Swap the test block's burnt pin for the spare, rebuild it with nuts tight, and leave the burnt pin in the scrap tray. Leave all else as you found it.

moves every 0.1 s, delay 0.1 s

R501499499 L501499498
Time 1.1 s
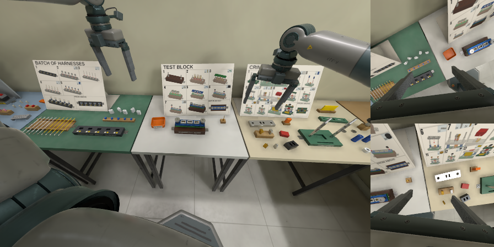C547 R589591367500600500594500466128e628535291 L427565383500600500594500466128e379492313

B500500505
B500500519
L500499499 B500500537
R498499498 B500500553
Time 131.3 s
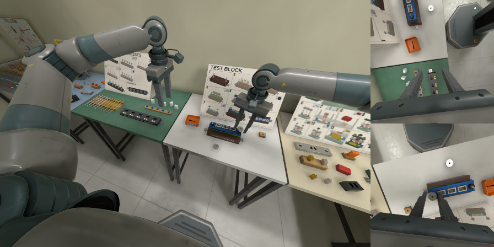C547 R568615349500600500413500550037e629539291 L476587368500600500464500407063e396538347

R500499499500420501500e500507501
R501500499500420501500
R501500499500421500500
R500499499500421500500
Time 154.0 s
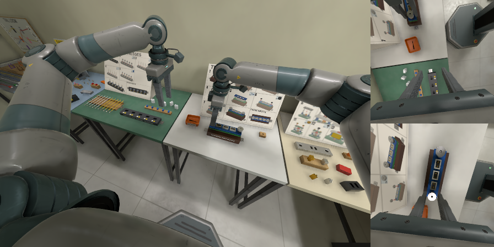C547 R536615361500600500488500401036e603543309 L476587368500600500464500407063e396538347

R501499498500420500500
R500499498500420501500
R500499498500421501500
R501499499500421500500
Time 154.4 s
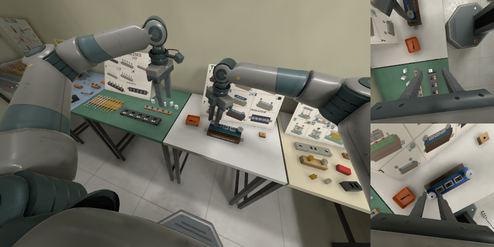C547 R536615361500600500566500425036e603545309 L476587368500600500464500407063e396538347

R501499499500421500500
R501499499500421500500
R500499499500428500476
R500499499500467500500e499499500
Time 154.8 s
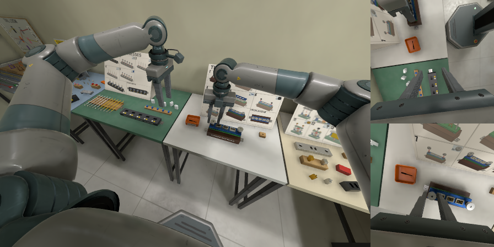C547 R536615361500600500600500498036e603546309 L476587368500600500464500407063e396538347

R501499499500512500500
R501499499500550500500
R501499499500569500500
R501499499500576500500
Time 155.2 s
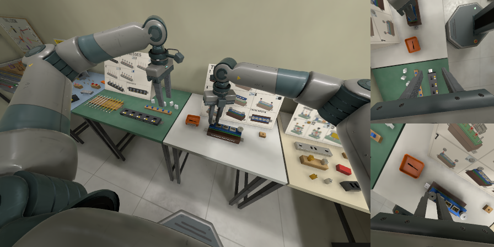C547 R536615361500600500600500492025e603545309 L476587368500600500464500407063e396538347

R501499499500578499500
R501499499500579499500
R501499499500579499500
R501499498500580499500
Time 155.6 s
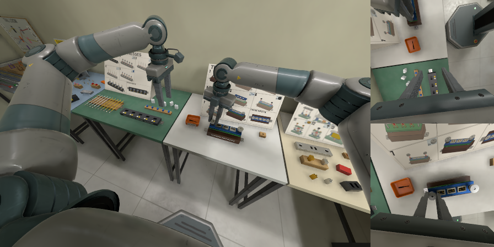C547 R536615361500600500562500422025e603544309 L476587368500600500464500407063e396538347

R502499498500580499500
R502499498500580499500
R502499498500579500500e499494500
R502499498500579500500
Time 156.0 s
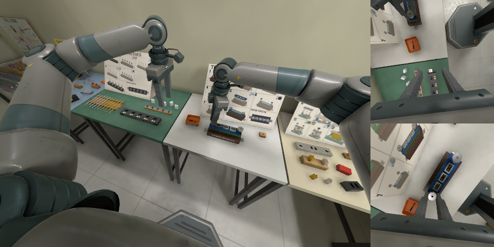C547 R536615361500600500483500401025e603543308 L476587368500600500464500407063e396538347

R502499498500579500500
R502499497499579499500
R501499497499580500500
R501499497499580500500
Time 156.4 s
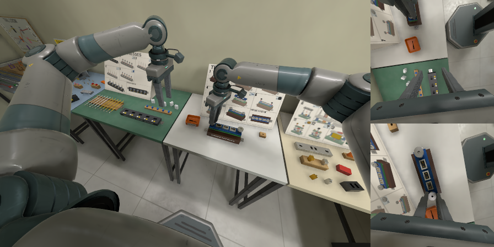C547 R536615361500600501416500446025e603541308 L476587368500600500464500407063e396538347

R501499497499580500500
R501499497499579500500
R501499497499579500500e496492501
R501499497499579500500
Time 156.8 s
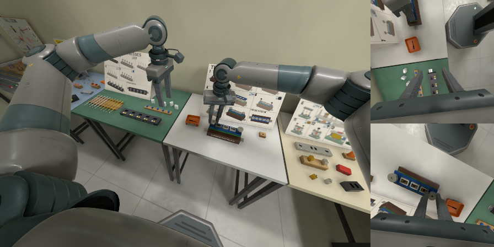C547 R536615361500600501404500527025e603539308 L476587368500600500464500407063e396538347

R501499497499579500500
R500499497500580500500
R500499497500576500500
R500499497500556500500
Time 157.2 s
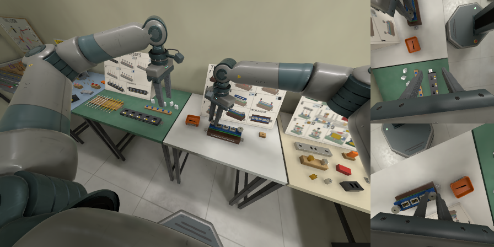C547 R536615361500600500455500589025e602536308 L476587368500600500464500407063e396538347

R500499497499533500500
hold
hold
hold
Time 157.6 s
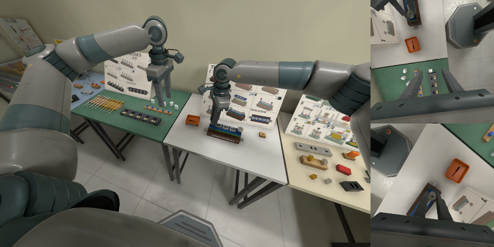C547 R536615361500600500492500600025e602535308 L476587368500600500464500407063e396538347

hold
R500499498500477500512
R500499498500454500500
R500499498500433500500
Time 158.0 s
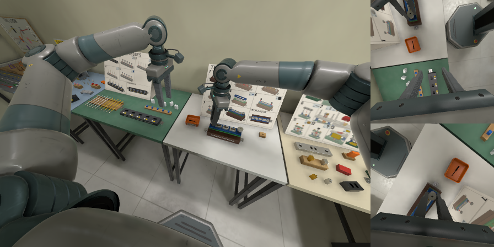C547 R536615361500600500484500599037e602536308 L476587368500600500464500407063e396538347

R500499498499425500500
R500499499500422500500
R501499499500421500500
R500499499500421500500
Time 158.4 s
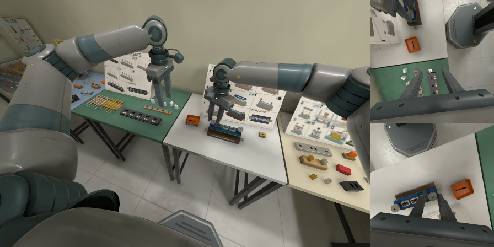C547 R536615361500600500420500559037e602539308 L476587368500600500464500407063e396538347

R501499498500421500500
R500499499500421500500
R500499499500420501500
R500499499500420501500e499504501
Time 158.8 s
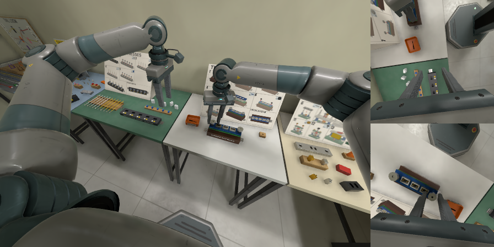C547 R536615361500600500402500480037e603541309 L476587368500600500464500407063e396538347

R501499499500420500500
R501499499500421500500
R501499499500421500500
R500499498500421500500
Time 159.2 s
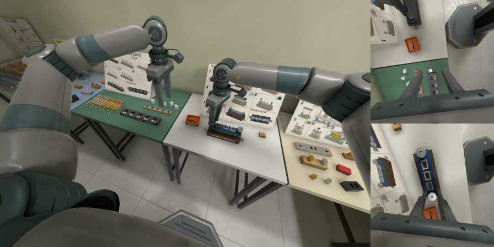C547 R536615361500600500449500414037e603542309 L476587368500600500464500407063e396538347

R500499498500421501500
R500499498500421501500
R501499499500420500500
R501499499500420500500
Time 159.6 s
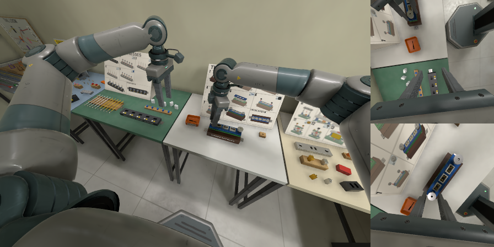C547 R536615361500600500529500404037e603544309 L476587368500600500464500407063e396538347

R501499499500420500500
R500499499500421500500
R500499499500421500500
R501499499500421500500
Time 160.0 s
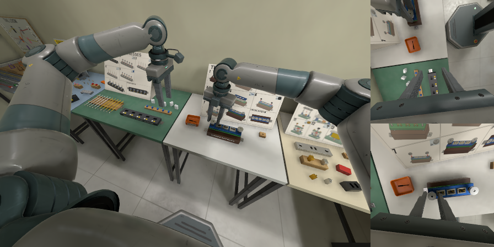C547 R536615361500600500591500458037e603546309 L476587368500600500464500407063e396538347

R501499499500428500476
R501499499500467500500
R501499499500512500500e498499501
R501499499500550500500
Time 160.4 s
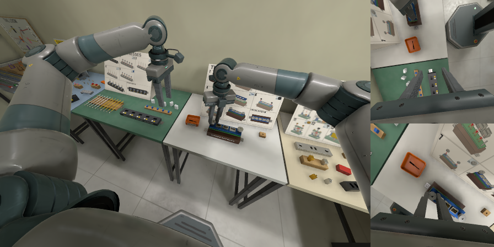C547 R536615361500600500598500519025e603546309 L476587368500600500464500407063e396538347

R501499499500569500500
R501499499500576500500
R501499499500579500500
R501499499500579500500
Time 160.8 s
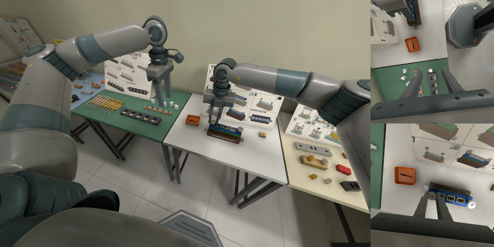C547 R536615361500600500589500454025e603545309 L476587368500600500464500407063e396538347

R501499499500580499500e497495501
R501499498500580499500
R501499498500580499500
R502499498500579499500
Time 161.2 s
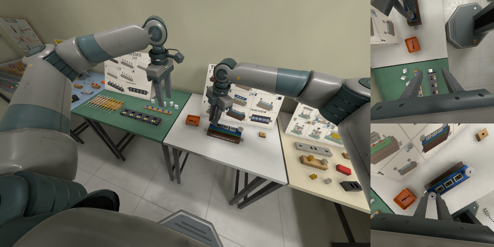C547 R536615361499600500525500403025e603544309 L476587368500600500464500407063e396538347

R502499498500579499500
R502499498500579500500
R502499498500580500500e497493501
R502499497500580500500
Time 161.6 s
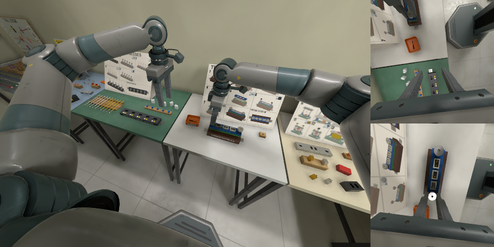C547 R536615361500600500445500417025e603542308 L476587368500600500464500407063e396538347

R501499497499580500500
R501499497499579500500
R501499497499579500500
R501499497499579500500
